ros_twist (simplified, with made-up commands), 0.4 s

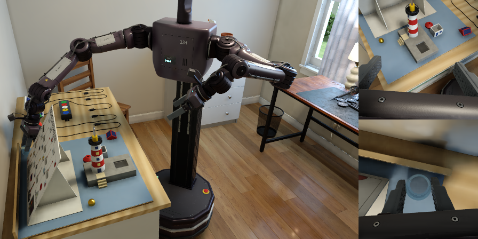R 591 -585 46, 34 -18 -92, -47 -88 0, 37. L 491 127 364, 17 -75 -64, -98 -19 -4, 110. Base. Camera 1403 462 879, -82 -28 -50, -35 94 5

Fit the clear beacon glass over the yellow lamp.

right_twist: {linear: {x: -0.006, y: 0.006, z: 0.061}, angular: {x: -0.02, y: 0.00, z: 0.02}}
right_gripper: {position: 0.032}
left_twist: {linear: {x: 0.000, y: 0.000, z: 0.000}, angular: {x: 0.00, y: 0.00, z: 0.00}}
left_gripper: {position: 0.110}
cmd_vel: {linear: {x: 0.000, y: 0.000}, angular: {z: 0.000}}
